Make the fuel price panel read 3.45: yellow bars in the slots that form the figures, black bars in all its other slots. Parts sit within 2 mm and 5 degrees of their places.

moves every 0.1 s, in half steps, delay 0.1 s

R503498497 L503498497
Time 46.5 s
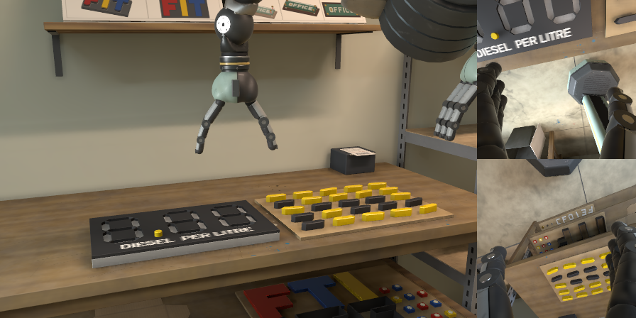C514 R615537464499600500400499496126t500425645i523574647m500574647r477574647e686443456 L499545482500600500600500503126t500576645i523426647m500426647r477426647e487445412

R514498497 Lt500496500i500504500m500504500r500504500
R534498496 Lt500492500i500508500m500508500r500508500
R562500495e551488480 L503500499t500490500i500510500m500510500r500510500
R587500492e572478466 Lt500489500i500510500m500510500r500510500
R596498491e583490464 L503498497t500491500i500510500m500510500r500510500
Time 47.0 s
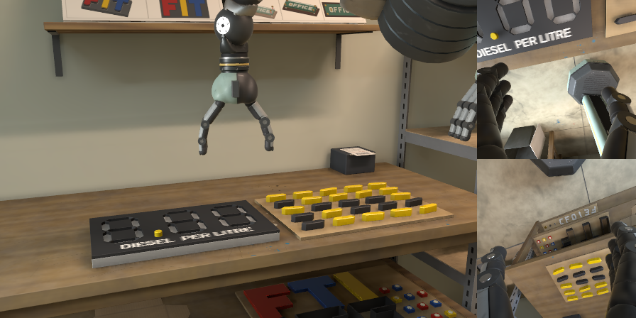C514 R627537464499600500400499496126t500425645i523574647m500574647r477574647e697441451 L499546482500600500600500503111t500566645i523437647m500437647r477437647e487445412

R599498490e590504465 L501500496t500492500i500511500m500511500r500511500
R585498491e575510470 Lt500494500i500511500m500511500r500511500
R565498494e555508475 L501502498t500494500i500511500m500511500r500511500
R538500496 Lt500494500i500511500m500511500r500511500
R516500498 Lt500493499i500511500m500511500r500511500
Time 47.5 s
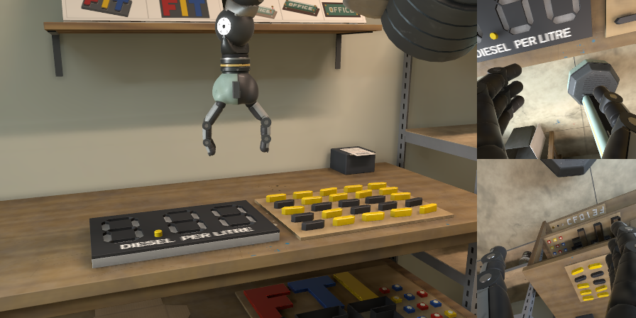C514 R646537462499600500400499496126t500425645i523574647m500574647r477574647e716442443 L499547482500600500600500503086t500556646i523453647m500453647r477453647e487446413

Lt500492499i500512500m500512500r500512500
Lt500491500i500512500m500512500r500512500
Lt500490500i500512500m500512500r500512500
Lt500489500i500505500m500505500r500505500
Lt500490500i500505500m500505500r500505500
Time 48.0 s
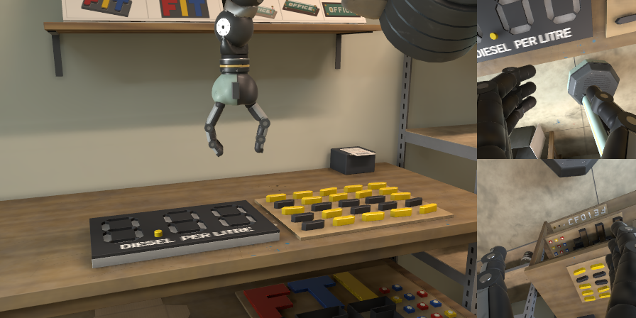C514 R647537462500600500400500496126t500425645i523574647m500574647r477574647e716442443 L499547482500600500600500503059t500545645i523468647m500468647r477468647e487446413

R503498497 L504496495t500490500i500504500m500504500r500504500
L504494495t500490500
Lt500498500
R501498496 Lt500495499i500503499m500503499r500503499
Lt500498500i500500499m500500499r500500499
hold
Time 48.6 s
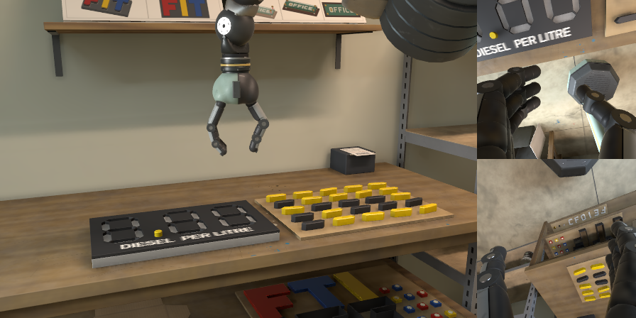C514 R647537462499600500400499496126t500425645i523574647m500574647r477574647e716442443 L499546482500600500600500503043t500534645i523473646m500473646r477473646e487445412

Lt500496499i500501500m500501500r500501500 B505505494
Lt500499500i500499501m500499501r500499501 B514513483
Lt500499500 B524522470
Lt500496499i500501500m500501500r500501500 B533530459
Lt500499500i500500499m500500499r500500499 B541537451
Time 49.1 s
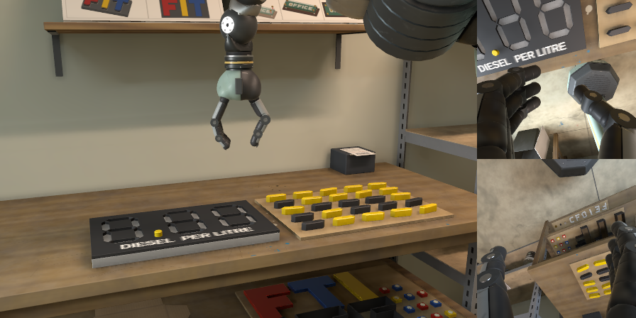C514 R647537468499600500400499504126t500425645i523574647m500574647r477574647e713442444 L501546499500600501600500495042t500531645i523472647m500472647r477472647e483445432

Lt500498500i500500499m500500499r500500499 B545540446
Li500499500m500499500r500499500 B545540446
B543538448
B539534453
B531527462
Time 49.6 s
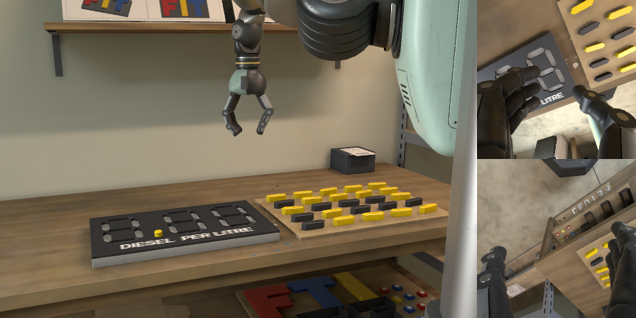C514 R646537486500600500403500525126t500425645i523574647m500574647r477574647e707442446 L510546546500600500597500475040t500530645i523472646m500472646r477472646e479445479

B521519473
B510510486
hold
hold
hold
